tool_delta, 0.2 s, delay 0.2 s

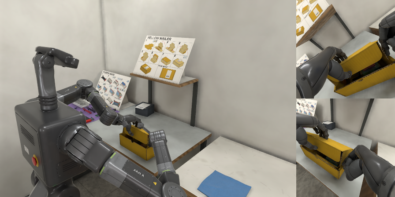R 16 631 1000, -36 85 39, 52 -17 84, 0, tips 21 44 81, 18 45 123, 6 44 74, -10 40 67, -22 39 60. L -73 599 1102, 27 92 27, -65 38 -66, 46, tips 15 -18 124, 21 -79 125, 4 -79 125, -12 -77 121, -27 -78 109. Base. Camera 720, 0 34 94, 100 0 0

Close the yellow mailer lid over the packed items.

R493494513503499501500t501499501i500498499m500500500r500500500l500500500 L500502505502500500496t500498500i500501500m500502500r500501500l500500500 B500500500
